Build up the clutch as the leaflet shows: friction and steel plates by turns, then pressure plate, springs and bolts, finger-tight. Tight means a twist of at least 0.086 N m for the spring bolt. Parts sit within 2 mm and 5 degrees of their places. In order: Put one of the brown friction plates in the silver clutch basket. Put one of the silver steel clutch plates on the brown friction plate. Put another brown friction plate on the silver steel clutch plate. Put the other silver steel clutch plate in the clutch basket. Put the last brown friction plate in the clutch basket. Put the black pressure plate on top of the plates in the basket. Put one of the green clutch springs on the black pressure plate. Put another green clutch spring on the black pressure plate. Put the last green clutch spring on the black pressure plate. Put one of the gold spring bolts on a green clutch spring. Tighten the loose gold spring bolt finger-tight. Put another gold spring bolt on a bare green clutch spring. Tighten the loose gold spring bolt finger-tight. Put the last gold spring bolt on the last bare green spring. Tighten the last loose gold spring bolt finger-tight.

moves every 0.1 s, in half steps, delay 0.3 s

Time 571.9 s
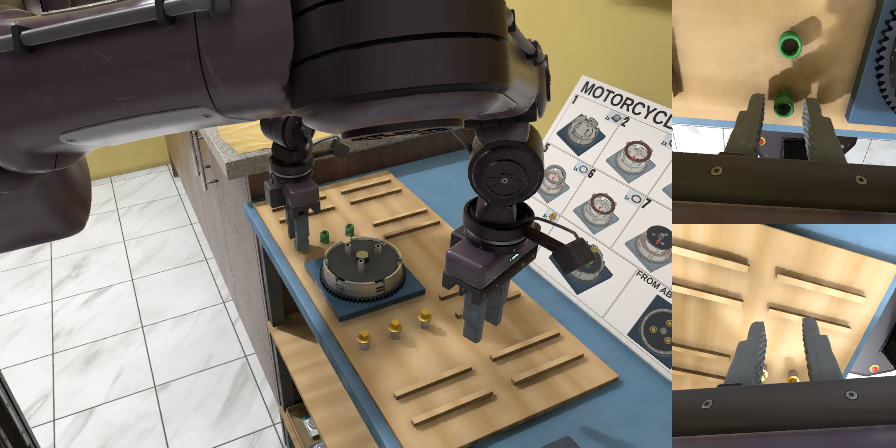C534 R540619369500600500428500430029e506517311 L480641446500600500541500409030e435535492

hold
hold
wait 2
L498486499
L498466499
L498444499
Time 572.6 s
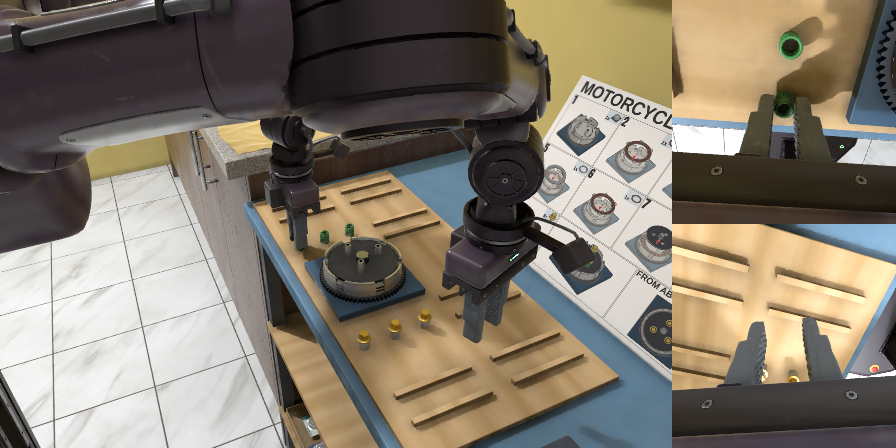C534 R540619369500600500428500430029e506517311 L480641446500600500541500409016e435535492

L499424497
L508422490e501456496
L520436480e520458480
L538458465e539458463
L556478450e555472448
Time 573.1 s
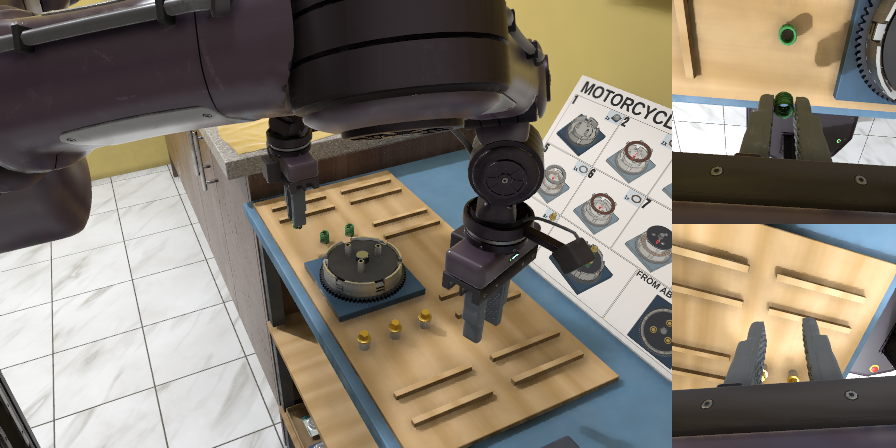C534 R540619369500600500428500430029e506517311 L480627445500600500541500409016e433530494

L564492440
R498500499 L562498439
L549498452
L533498467
L517498483
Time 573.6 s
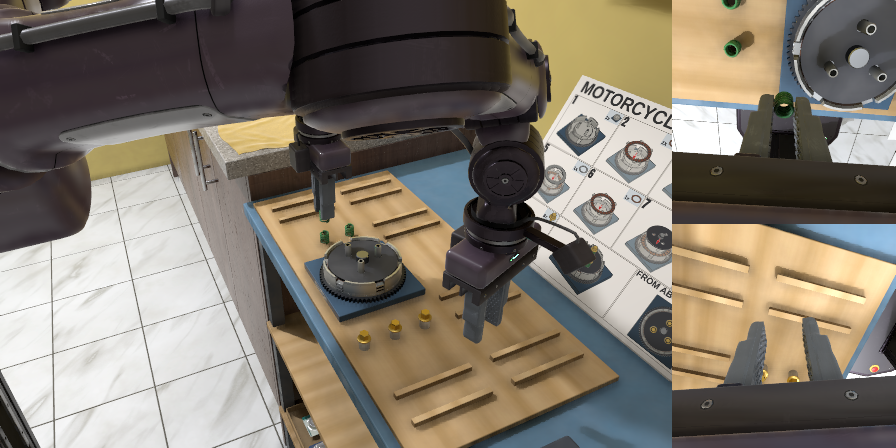C534 R540619369500600500428500430029e506516311 L494619433499600500541501409016e444521483

L504498495
hold
hold
hold
hold
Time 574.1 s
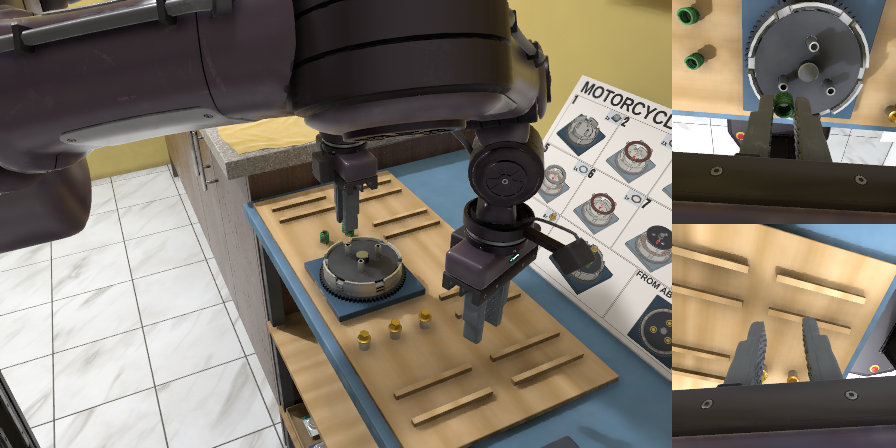C534 R540619369500600500428500430029e506516311 L501619426500600500541500409016e451522474

L497508501
L497518501
L497522501
L497520501
L497514501
L497508501
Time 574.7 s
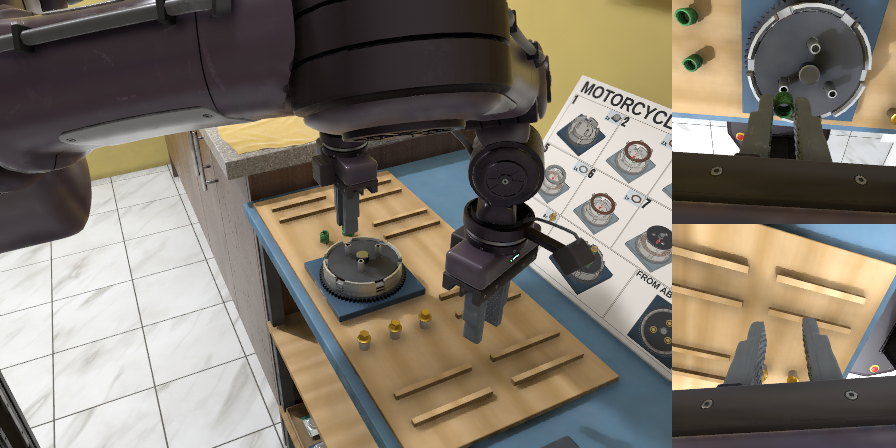C534 R540619369500600500428500430029e506516311 L501621426500600500541500409016e452524474

L497504501
L497506501
L497510501
L496514501
L497514501
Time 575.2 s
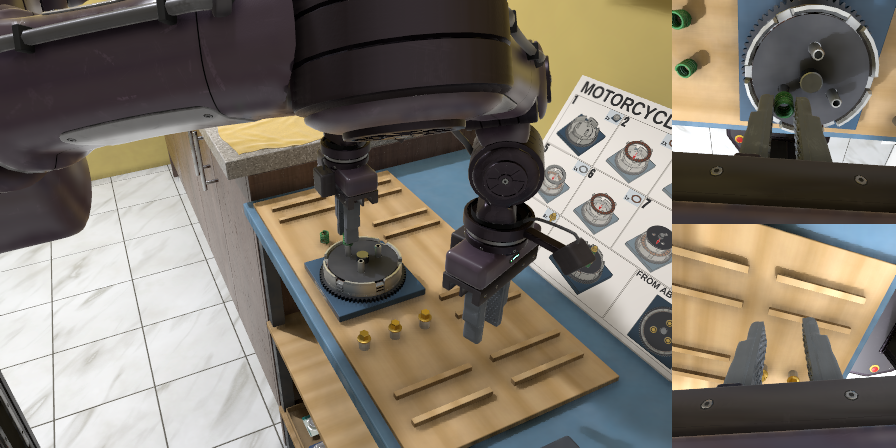C534 R540619369500600500428500430029e506516311 L501625427500600500541500409016e452526473

L497512501
L497510501
L496506499
hold
hold
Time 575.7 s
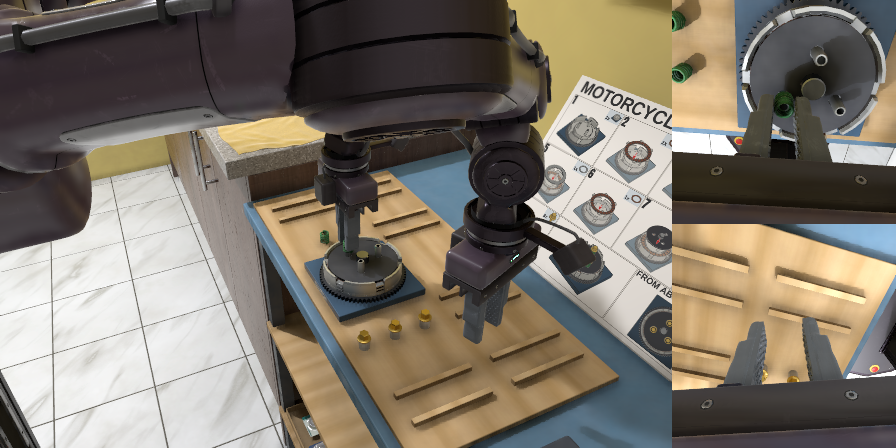C534 R540619369500600500428500430029e506516311 L501629427500600500541500409016e453528473

L497498501
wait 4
L497498503
hold
hold
hold
L496500501500500500514
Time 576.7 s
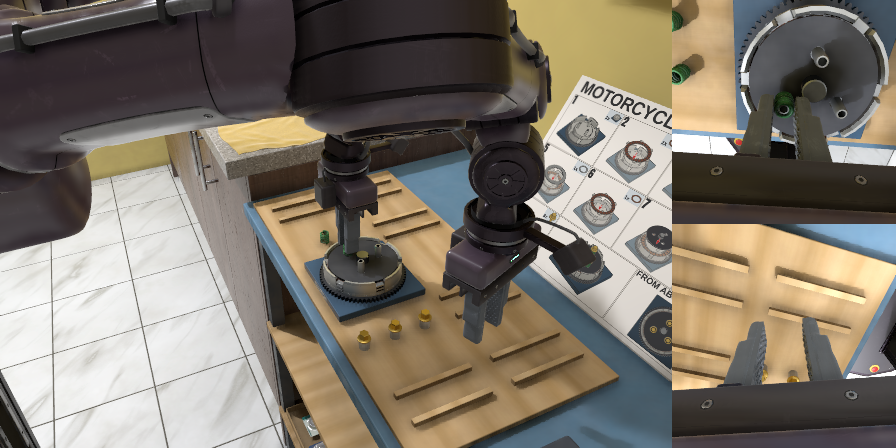C534 R540619369500600500428500430029e506516311 L501630427500600500541500409016e453528473

hold
hold
L497498501
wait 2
L496490505
L492476510
L484472526
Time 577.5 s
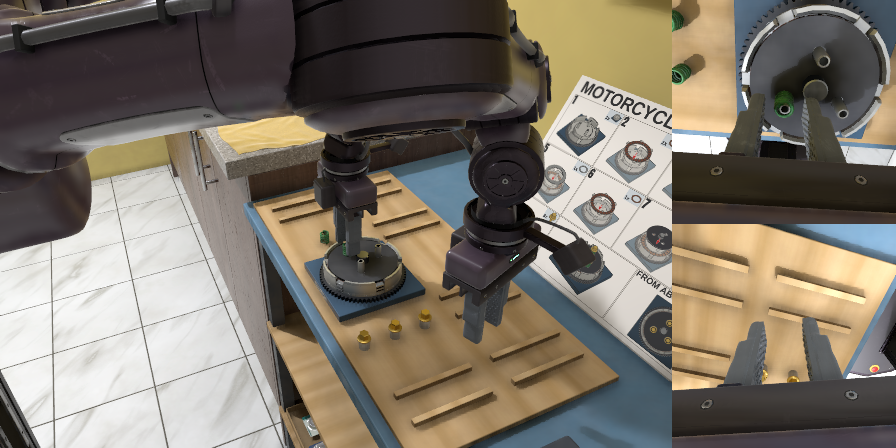C534 R540619369500600500428500430029e506516311 L501630427500600500541500409030e453529473

L475480553
L468494571e458484551
L463510580
L466526571
L475542553
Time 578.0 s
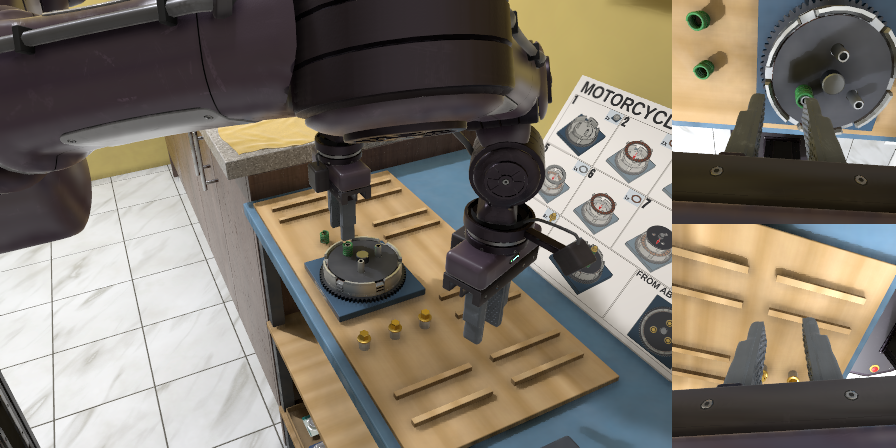C534 R540619369500600500428500430029e506516311 L499625431500600500541500409030e448525479

L482544534500502500500
L491534518
L495522509
L497508503
hold
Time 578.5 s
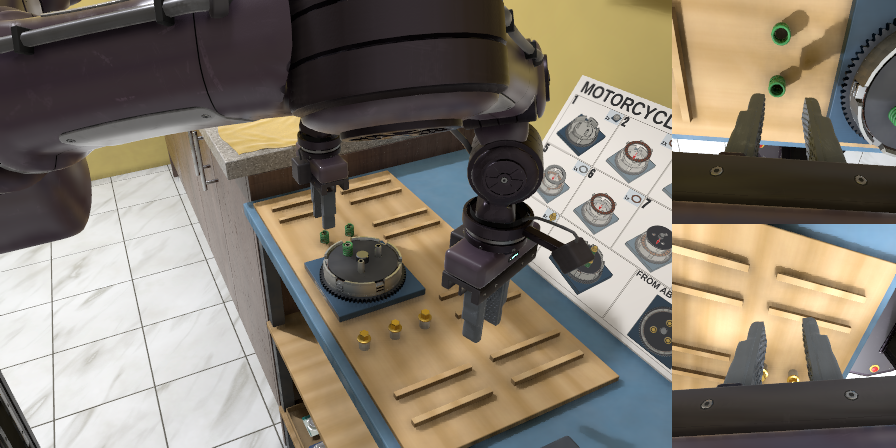C534 R540619369500600500428500430029e506517311 L491633449500600500541500409030e439528489

hold
hold
L500506500
L500514500
L498516499
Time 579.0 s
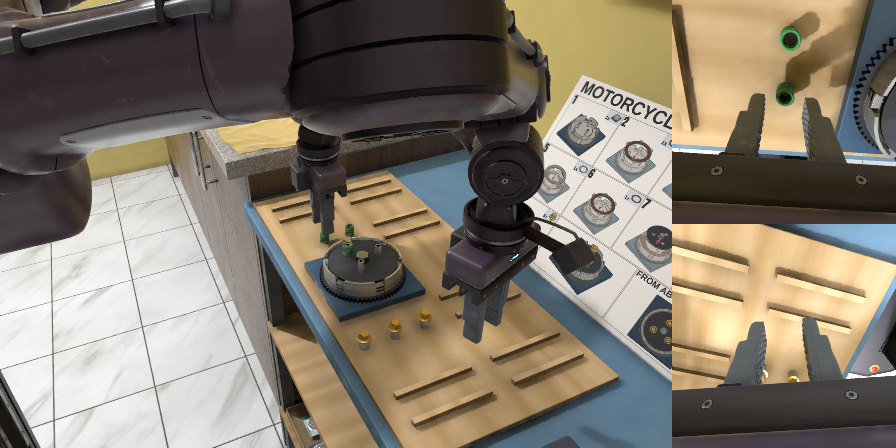C534 R540619369500600500428500430029e506517311 L490636451500600500541500409030e439529489

L497514501
L497510501
L498506499
hold
hold
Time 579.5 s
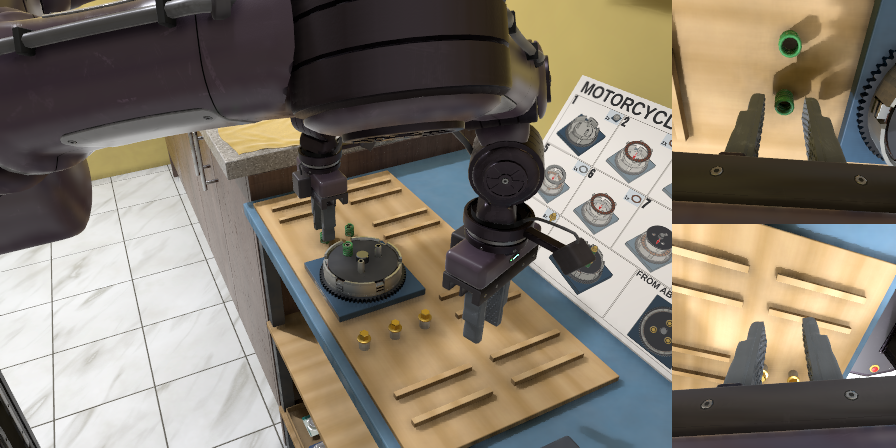C534 R540619369500600500428500430029e506517311 L491640451500600500541500409030e440531488

hold
L497500501500500500482
hold
hold
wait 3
L496486499
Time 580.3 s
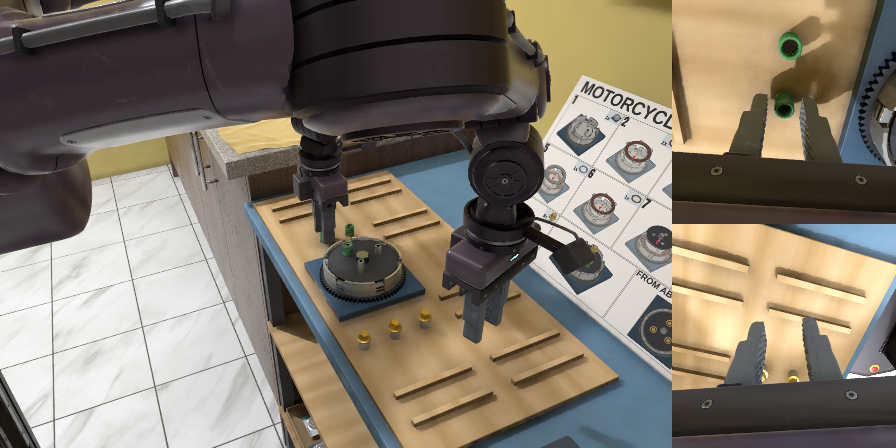C534 R540619369500600500428500430029e506517311 L491641451500600500541500409026e440532488

L496466499
L498446499501498498500
L498428499
L505426493e496460499
L514436484e509464486
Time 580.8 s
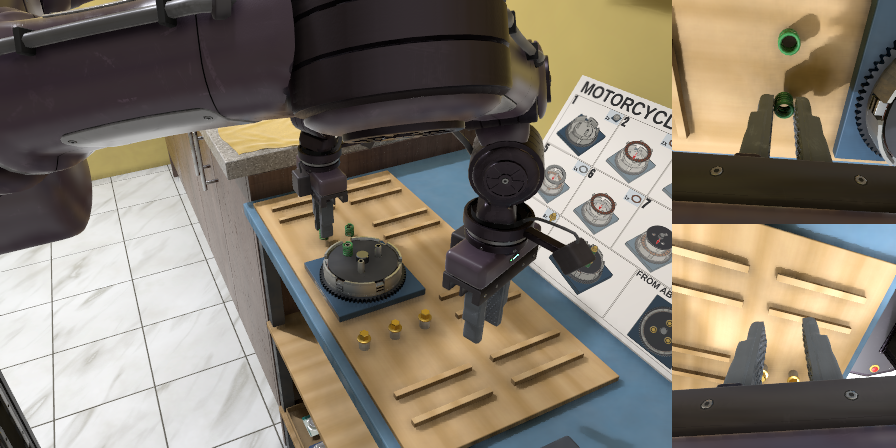C534 R540619369500600500428500430029e506517311 L491637450500600500541500409016e439530489

L524456468
L538476452
L549488439
L555496435
L553498434
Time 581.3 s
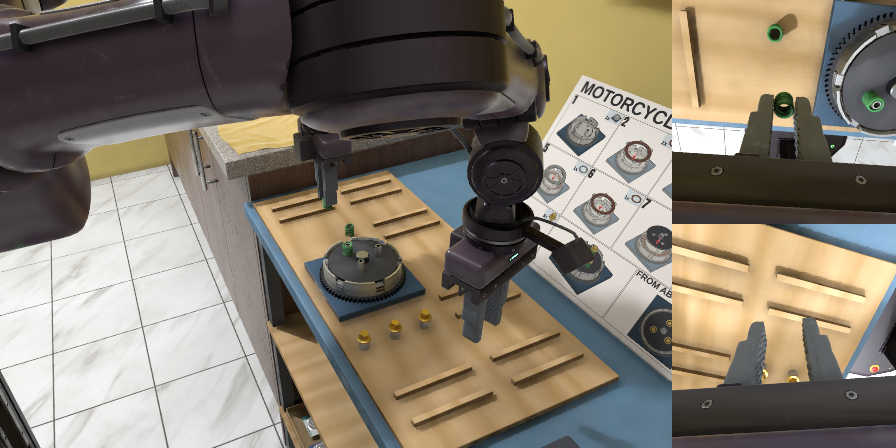C534 R540619369500600500428500430029e506517311 L493621448501600500541500409016e439521487

L546498442
L535498457
L523498472
L510498484
L502498494
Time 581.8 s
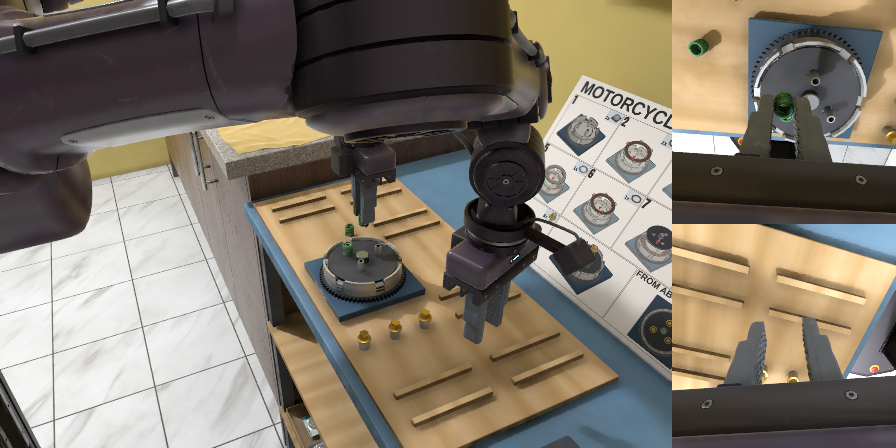C534 R540619369500600500428500430029e506517311 L509619430500600501541501409016e453523471

hold
hold
hold
L497510501
L497520501
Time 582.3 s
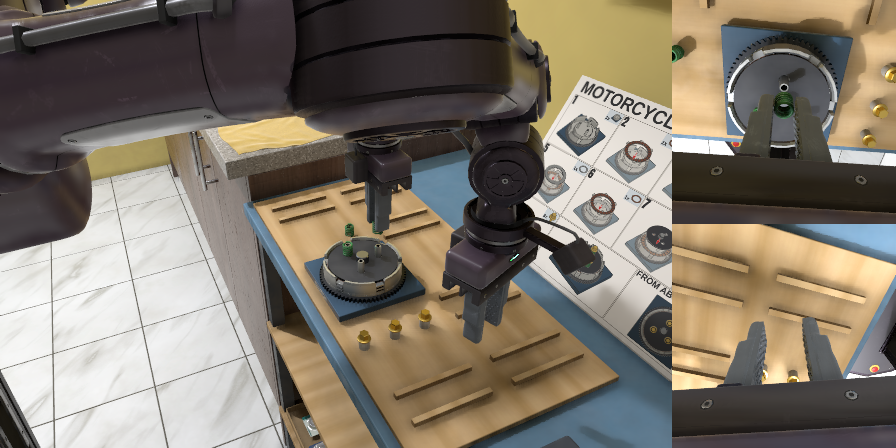C534 R540619369500600500428500430029e506516311 L513619425500600500541500409016e456523466

L497520501
L499518502
L497514501
L497508501
L497504501
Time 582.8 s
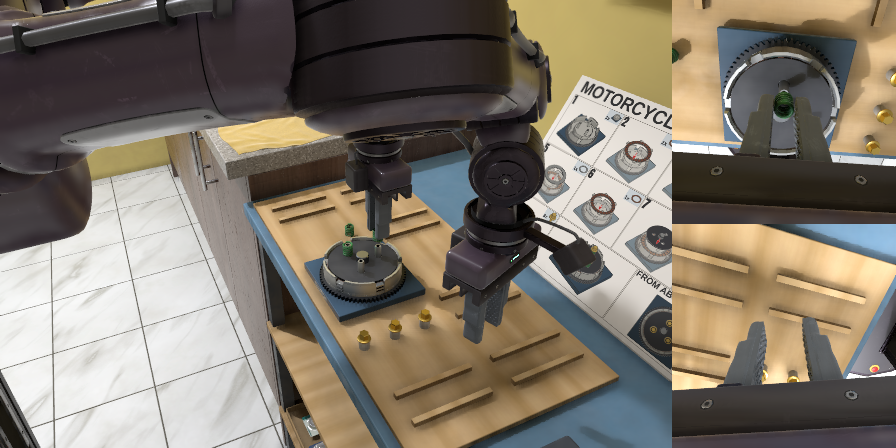C534 R540619369500600500428500430029e506517311 L513622425500600500541500409016e456525466

L496504501
L496510501
L497516503
L497516501
L498512499
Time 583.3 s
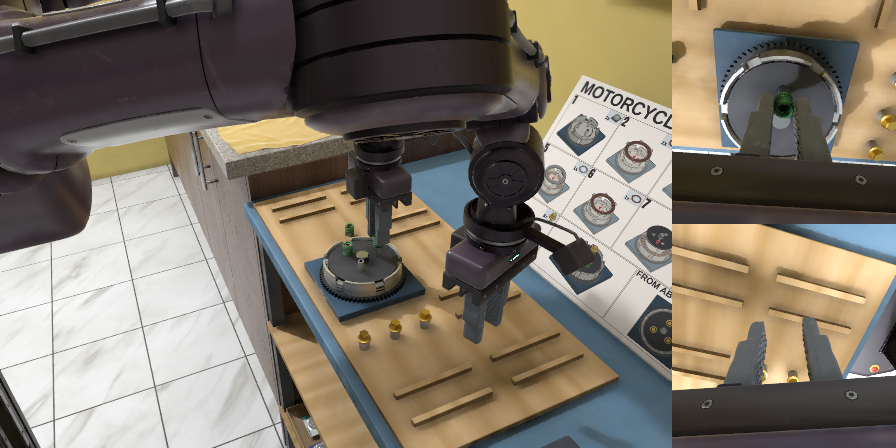C534 R540619369500600500428500430029e506517311 L513626425500600500541500409016e457527465

L497508501
L496504501
hold
hold
hold
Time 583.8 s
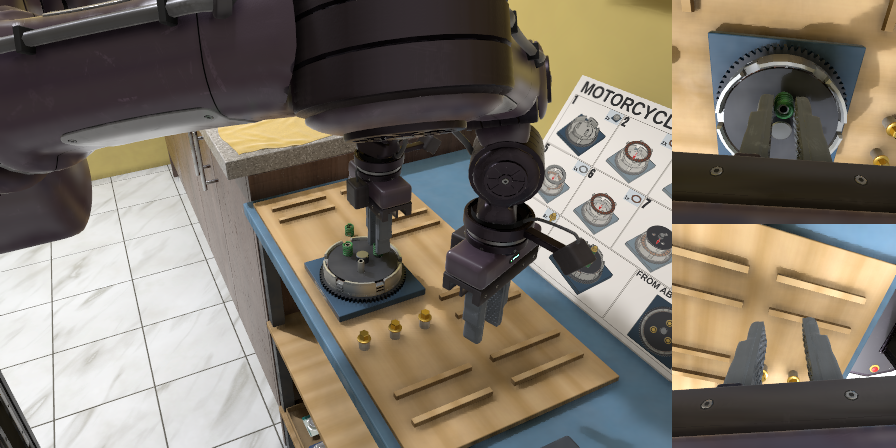C534 R540619369500600500428500430029e506517311 L513630425500600500541500409016e457530465

L497498501500500500514
hold
hold
hold
hold
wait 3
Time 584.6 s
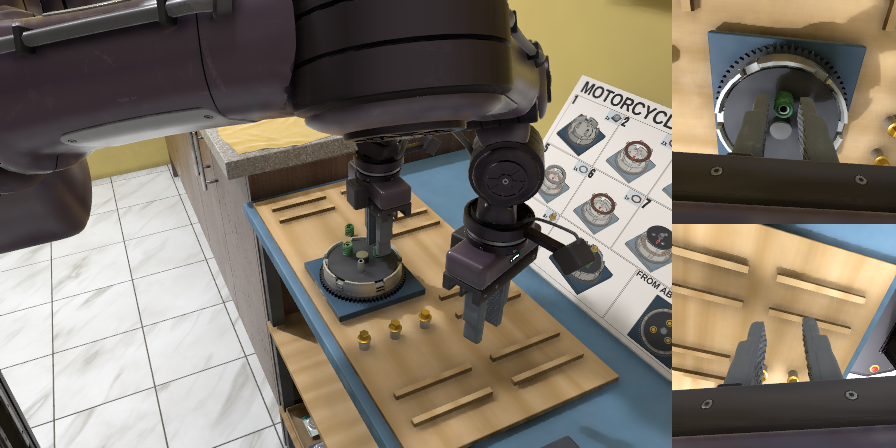C534 R540619369500600500428500430029e506517311 L513630425500600500541500409029e457530465

L496492505
L494478511e495480507
L488472528
L478478549
L471488568
L467496580
L468506578
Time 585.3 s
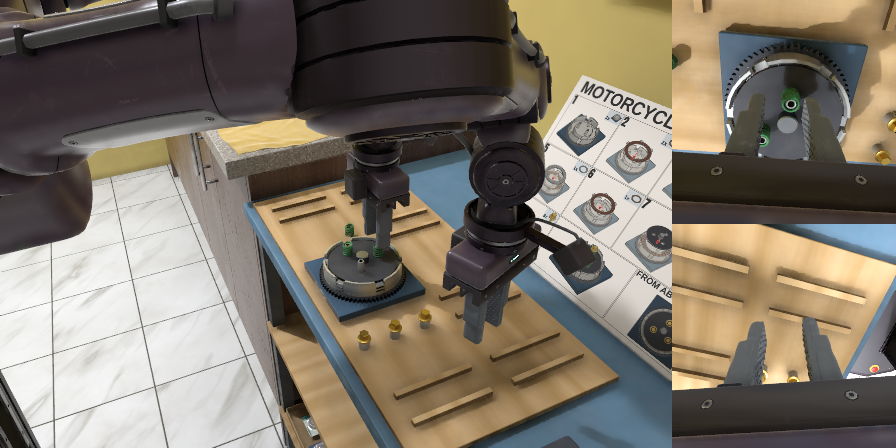C534 R540619369500600500428500430029e506517311 L512627427501600500541500409030e456526467

L471518568
L477532553
L481542542
L487540531
L491530520500500500500
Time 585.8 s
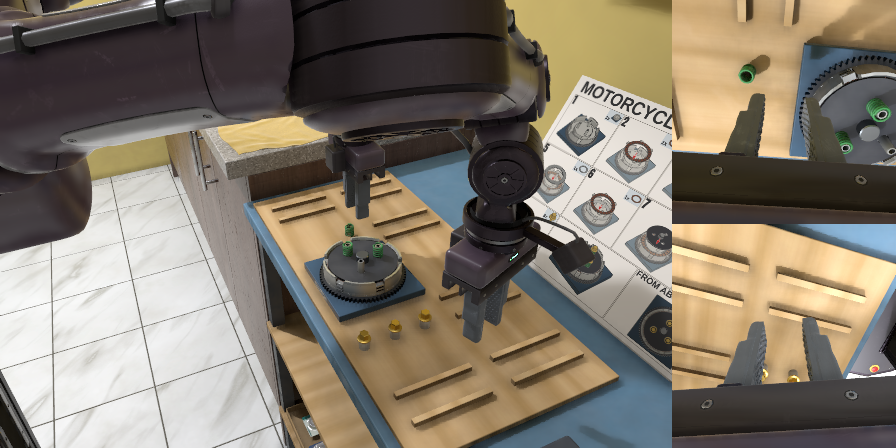C534 R540619369500600500428500430029e506517311 L504627448500600500541500409030e446525481

L495518509
hold
L496500501
hold
L497498501
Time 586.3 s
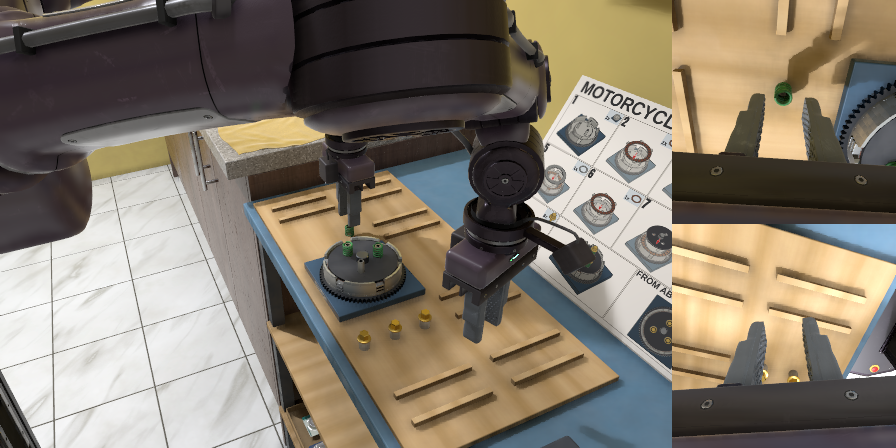C534 R540619369500600500428500430029e506517311 L502636455500600500541500409030e443529485

L497502501
L499510502
L500516500
L498516499
L498512499
L498508499
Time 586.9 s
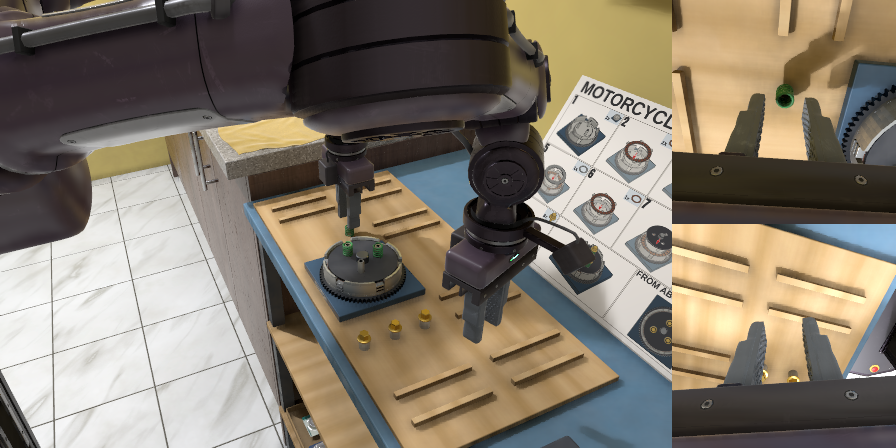C534 R540619369500600500428500430029e506517311 L501637456500600500541500409030e444530485

hold
L497500501
hold
hold
L497498501500500500482
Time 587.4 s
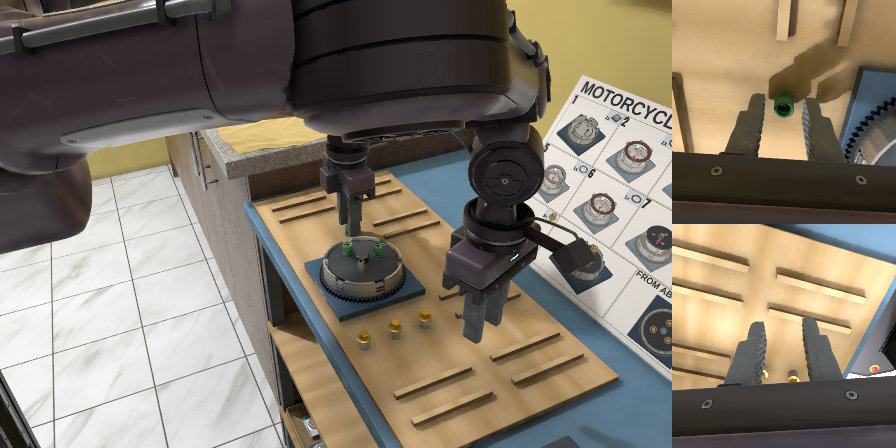C534 R540619369500600500428500430029e506517311 L502641456500600500541500409030e444532484

hold
hold
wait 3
L496488499
L496468499
L496442499e495464502
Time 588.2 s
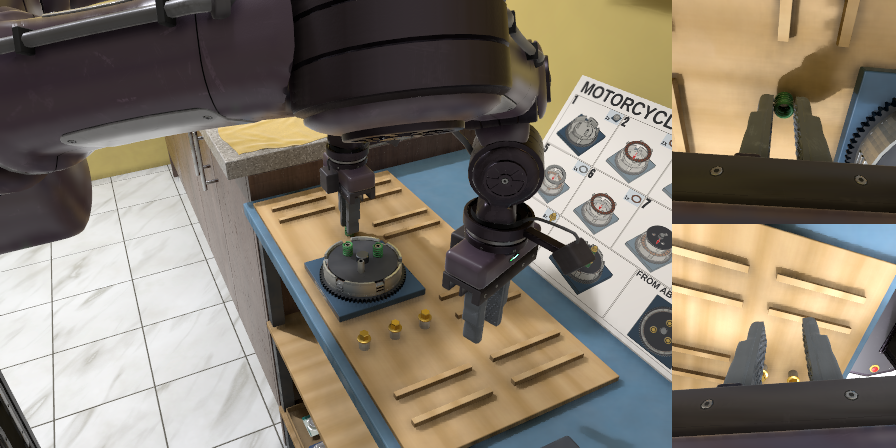C534 R540619369500600500428500430029e506517311 L502641456500600500541500409016e444532484

L497422497
L498422487
L499436468
L503458444
L508480420
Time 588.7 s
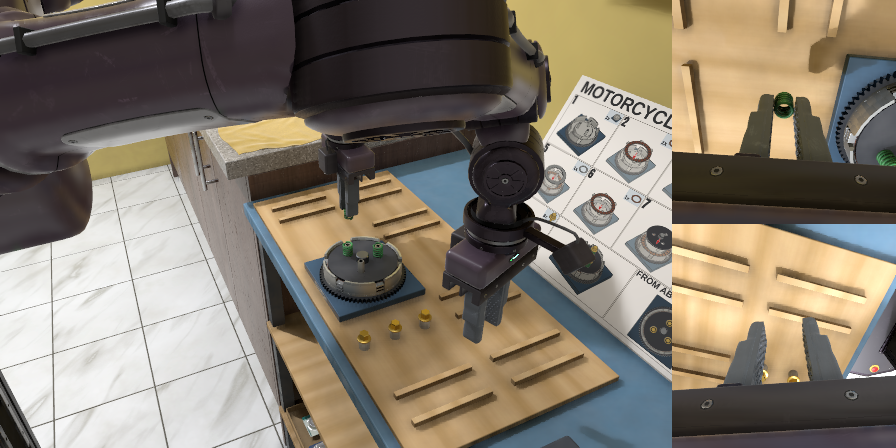C534 R540619369500600500428500430029e506517311 L502629455501600500541500409016e442525485

L508492407
L508496401
L507498405
L505500415498500499500
L504498436e528504453
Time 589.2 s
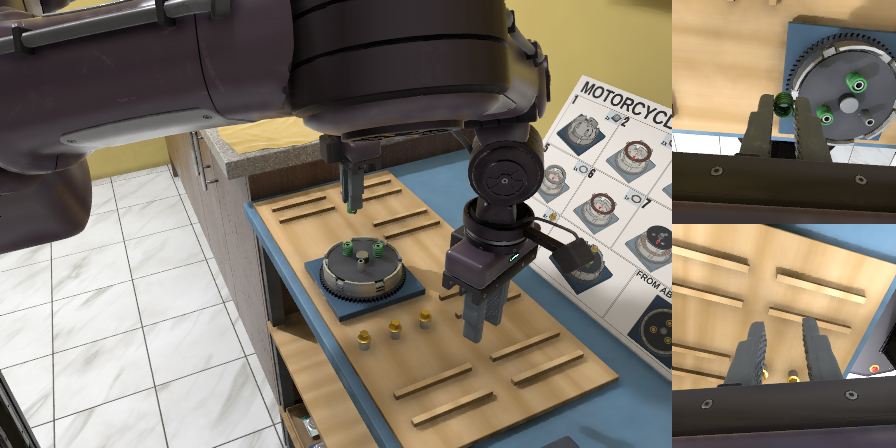C534 R540619369500600500428500430029e506517311 L503619438500600500541500409016e448521478

L501498456
L499500474
hold
hold
hold
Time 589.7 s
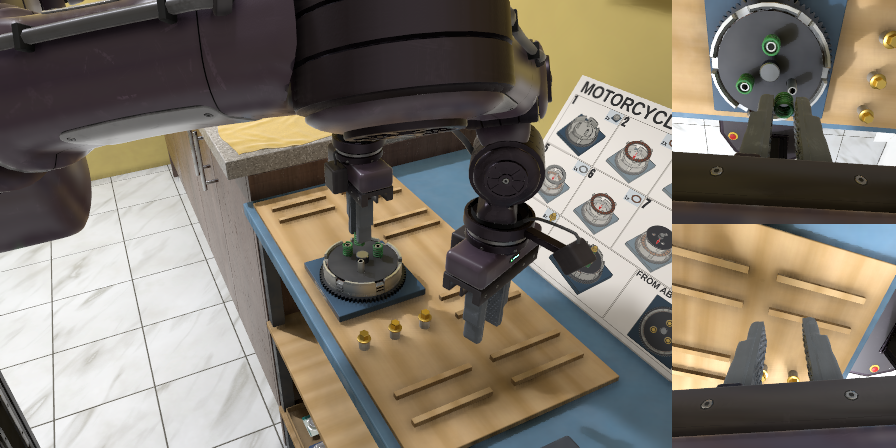C534 R540619369500600500428500430029e507516311 L506619417500600500541500409016e456523466

hold
L497508501
L500518500
L498522499
L497518501
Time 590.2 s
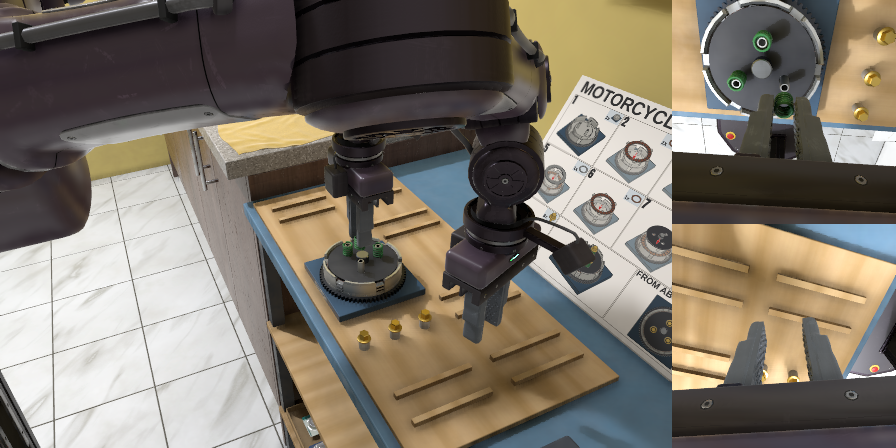C534 R540619369500600500428500430029e507516311 L506619416500600500541500409016e456523465

L497512503
L497508501
L497506501
L496506501
L496510501
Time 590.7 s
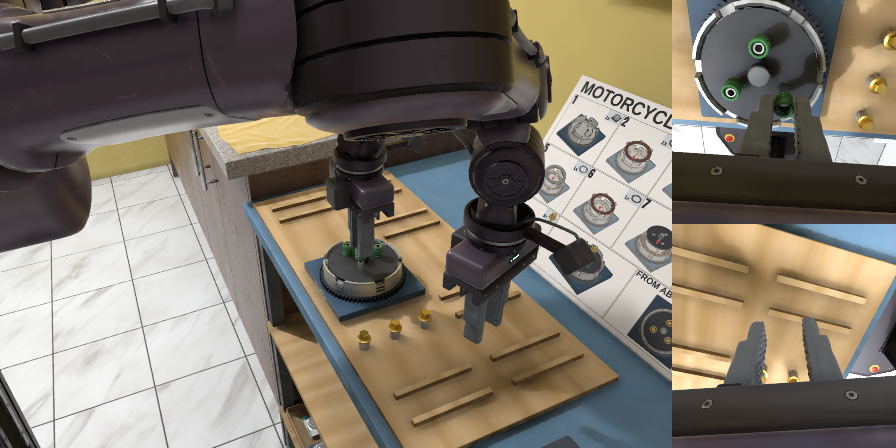C534 R540619369500600500428500430029e507516311 L506624416500600500541500409016e457526464

L497514501
L497514501
L497512501
L497508501
L497506501
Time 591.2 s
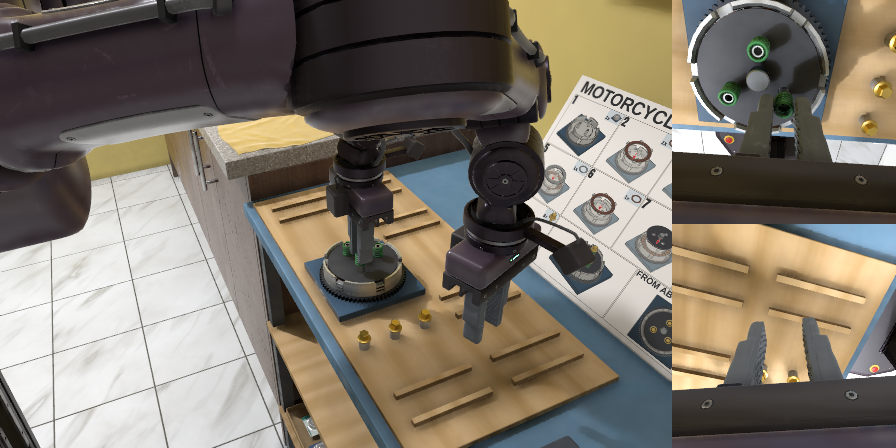C534 R540619369500600500428500430029e507516311 L506627416500600500541500409016e457528464

hold
hold
hold
R497498501500500500495 L497498501500500500514
hold
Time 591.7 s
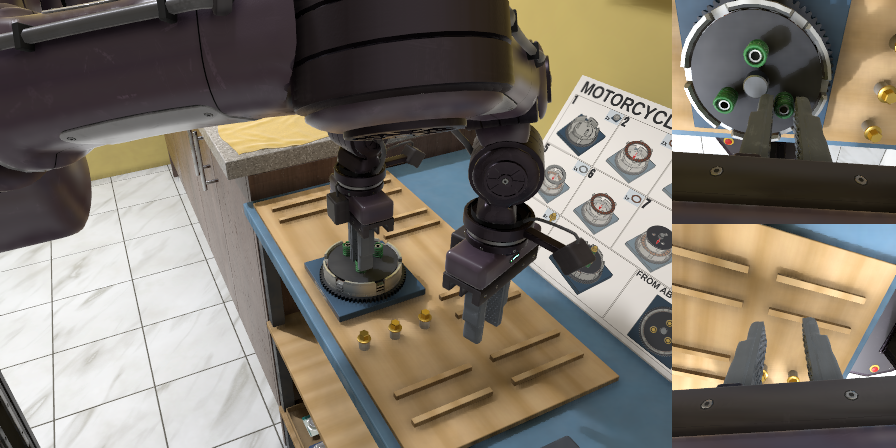C534 R540619369500600500428500430029e507516311 L506630416500600500541500409016e458529463

hold
hold
hold
hold
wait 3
R495498502498498499500 L495496502
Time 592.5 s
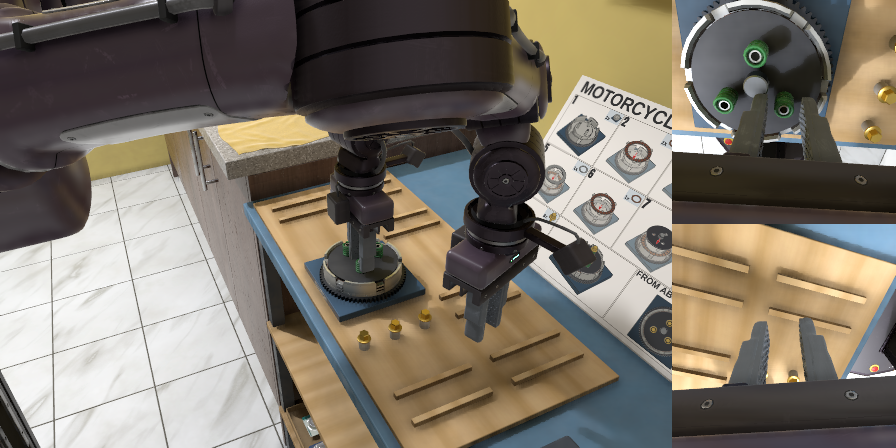C534 R540619369500600500428500430024e507516311 L506630416500600500541500409030e458529463

R490502516498496499500 L493482508
R483506534500494500500 L491470520
R473510556500492500500 L481470546
R465516573501490498500 L471478570
R460524581501490498500 L463484586
R462532578500490500500 L461490592e452482562
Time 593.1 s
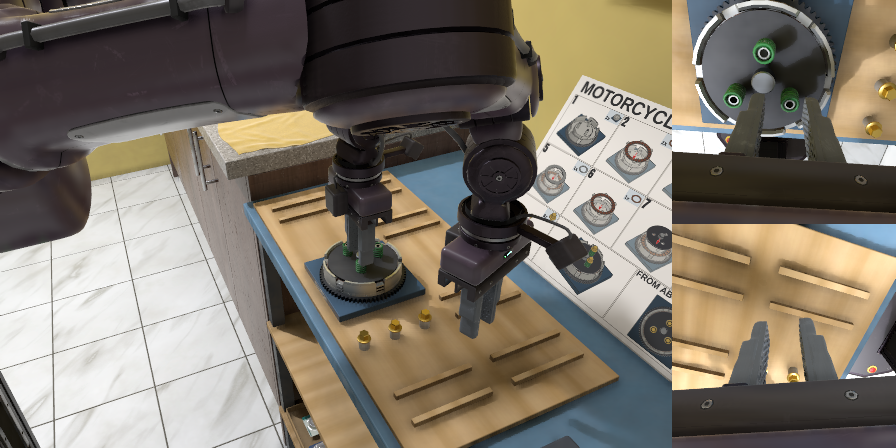C534 R539620371500600500430500429024e507517314 L506627417500600500541500409030e456527466

R469540563500490500500 L460492594
R477544545500490500500 L461490592
R485534529502492501500 L461490592
R490524516502494501500 L460490594
R494512506501496498500 L460492594
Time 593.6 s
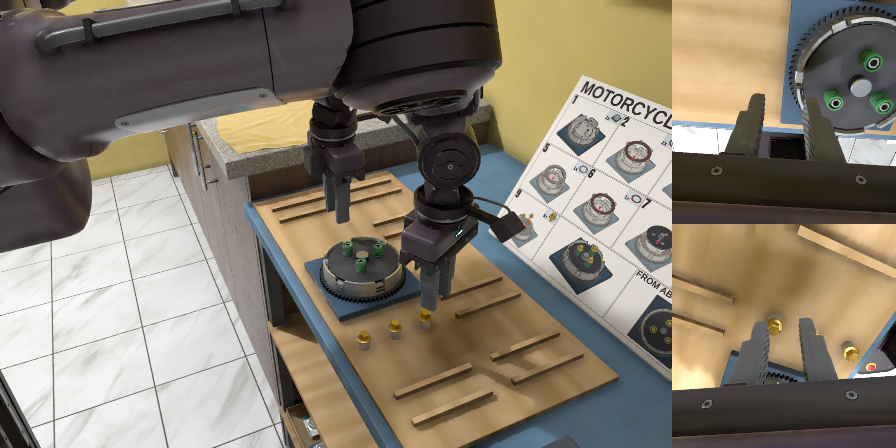C534 R530629393500600499438500422024e510522331 L496622441500600499541499409030e443522484

L461492590e443490535
L465492581
L471492568
L480494550
L487496531
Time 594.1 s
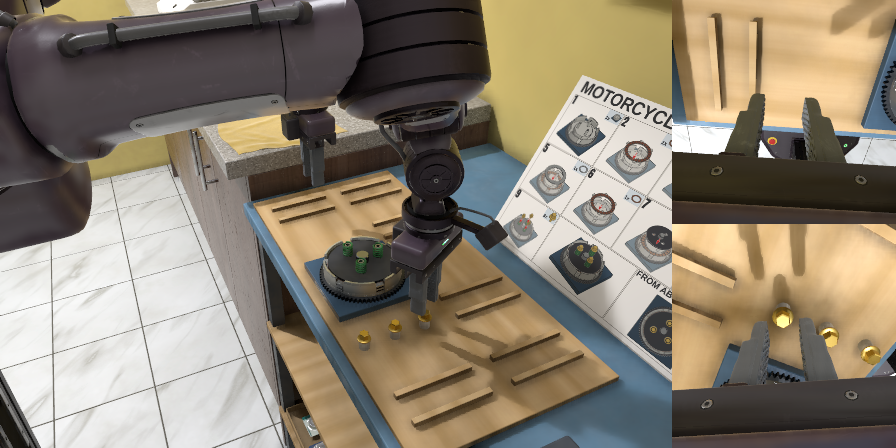C534 R527635397500600500442500419024e511525336 L487620465500600499541499409030e425519498

L493496514
hold
hold
hold
hold
